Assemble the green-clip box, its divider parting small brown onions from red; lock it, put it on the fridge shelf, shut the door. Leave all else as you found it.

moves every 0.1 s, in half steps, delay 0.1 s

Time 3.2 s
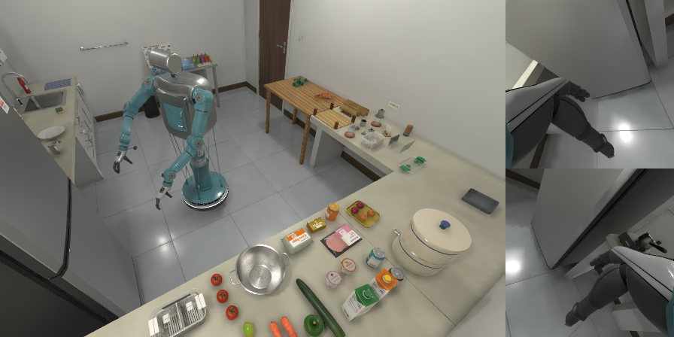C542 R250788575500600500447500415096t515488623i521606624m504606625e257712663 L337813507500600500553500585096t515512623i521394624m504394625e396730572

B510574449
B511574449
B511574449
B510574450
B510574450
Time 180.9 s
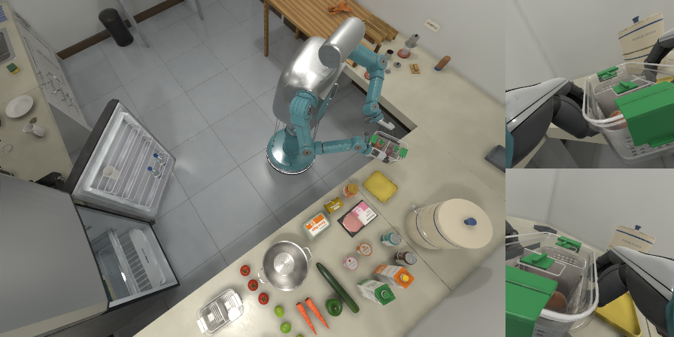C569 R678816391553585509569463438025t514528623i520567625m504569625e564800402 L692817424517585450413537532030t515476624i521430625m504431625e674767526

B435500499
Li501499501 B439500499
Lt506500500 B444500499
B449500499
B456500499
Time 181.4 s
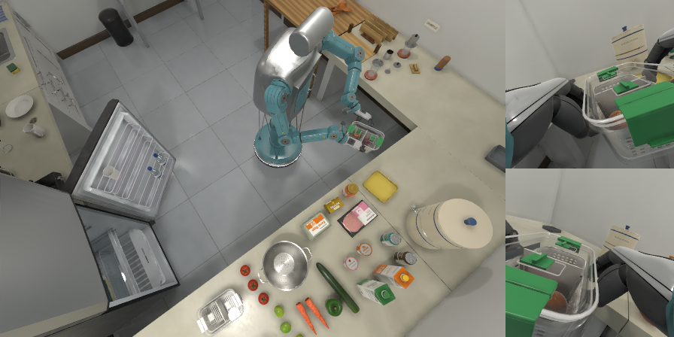C569 R648816409553585508569463437025t514528623i520567625m504569625e534800420 L661817442517585450413537533030t515476624i521430626m504431625e644767544

B464500499
B473500500
Lt507499500i501499500 B482500500
B491500500
B498500498
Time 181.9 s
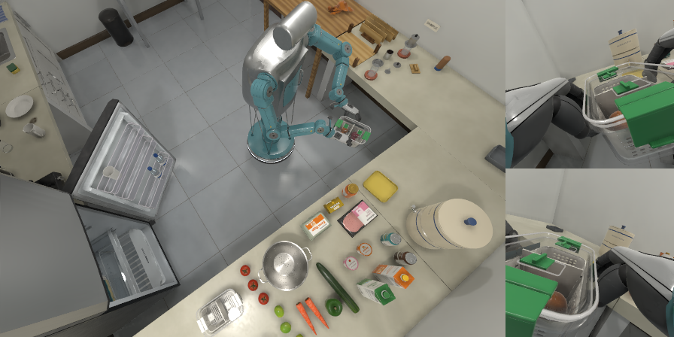C569 R632816418553585508569463437025t514528623i520567625m504569625e518800430 L646816451517585450413537533031t515476624i521431626m504431625e628767553

B500500493
B500500486
Li501499500 B500500479
B500500472
Li501498499 B500500465
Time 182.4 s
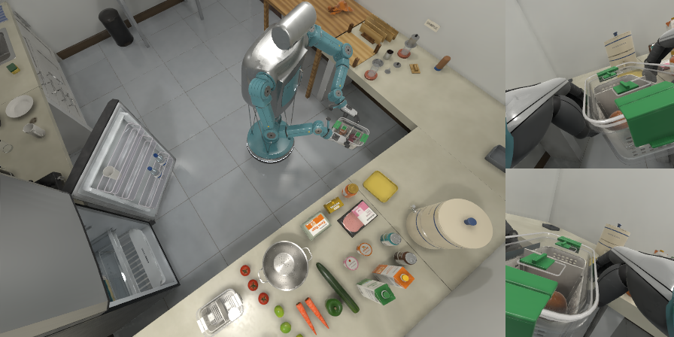C569 R628816414553585506566463435025t513528623i520567625m504569625e515800430 L643817446515585449414537536031t515476624i521431626m504431625e630767549

Lt507498500 B500500459
B499500453
B499500447
B500500442
Li501499501 B500500437
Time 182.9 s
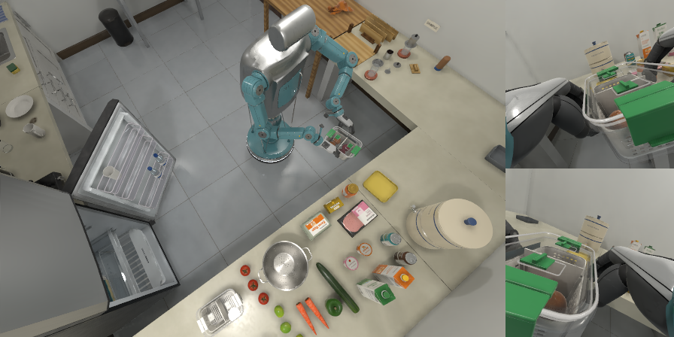C569 R611816396553585497554463425026t513528623i520567625m504569625e501800432 L631817426506585447421537550030t515475624i521431625m504431625e635767530

Lt506500500 B500500433
B500500429
Li500499501 B500500426
B500500423
B500500420
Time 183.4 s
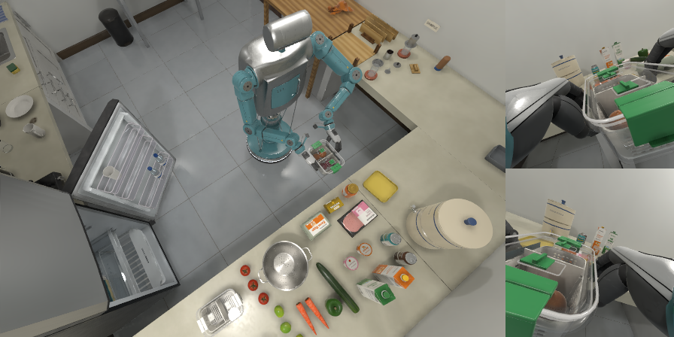C569 R578816376551585484533464413026t513528623i520567625m504569625e482800438 L605817399492585448437537569030t515476624i521431625m504431625e636767498

B500500419
Li501499500 B500500418
B500500417
B500500417
Li501499499 B500500418
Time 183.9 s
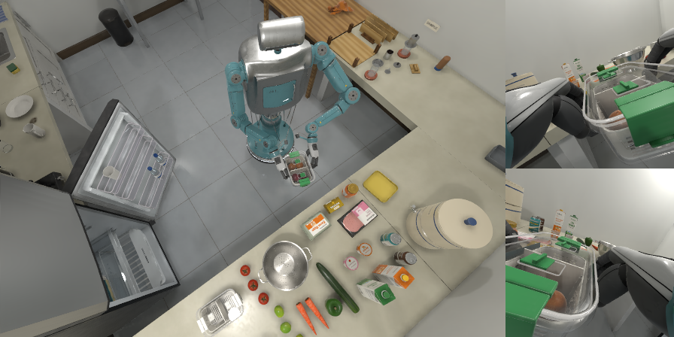C569 R534816363543585469504464407026t513528623i520567625m504569625e461800453 L567817377477585452461537585031t515476624i521430626m504431625e626767462

B500500419
B500500421
Li501499500 B500500424
B500500427
B500500430
